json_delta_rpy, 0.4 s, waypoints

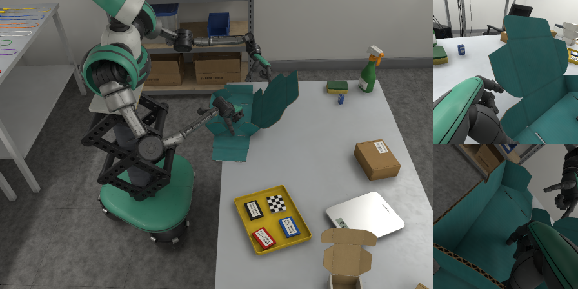R 479 -71 766, 22 -2 -98, 10 100 1, 49, tips 14 2 124, 13 87 125, 6 44 72, -10 41 65, -21 39 58. L 595 169 831, -26 -68 -69, -92 39 -4, 72, tips 15 12 123, 16 -105 124, 6 -43 75, -10 -40 66, -21 -39 59. Base. Camera 534 -1371 1917, -8 71 -70, 100 5 -6

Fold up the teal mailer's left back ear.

{"right": {"position": {"x": -1.0, "y": -1.5, "z": -14.6}, "rotation": {"roll": 0.6, "pitch": 1.0, "yaw": 0.8}, "grip": 0.50, "thumb": {"thumb_x": 1.4, "thumb_y": 3.1, "thumb_z": 1.1}, "index": {"index_x": 2.9, "index_y": 1.9, "index_z": 0.0}, "middle": {"middle_x": 0.0, "middle_y": 0.0, "middle_z": 0.1}, "ring": {"ring_x": -0.1, "ring_y": 0.1, "ring_z": -0.6}, "little": {"little_x": -0.5, "little_y": 0.0, "little_z": -0.7}}, "left": {"position": {"x": 1.8, "y": 48.8, "z": -40.1}, "rotation": {"roll": 6.4, "pitch": 0.8, "yaw": -6.0}, "thumb": {"thumb_x": 0.8, "thumb_y": 0.9, "thumb_z": -0.2}, "index": {"index_x": -0.6, "index_y": -0.6, "index_z": -0.1}, "middle": {"middle_x": 0.0, "middle_y": 0.0, "middle_z": 0.1}, "ring": {"ring_x": -0.1, "ring_y": -0.2, "ring_z": -1.2}, "little": {"little_x": 0.4, "little_y": -0.1, "little_z": -0.3}}, "base": {"forward": -0.2, "left": -0.5, "turn_left": 0.0}}
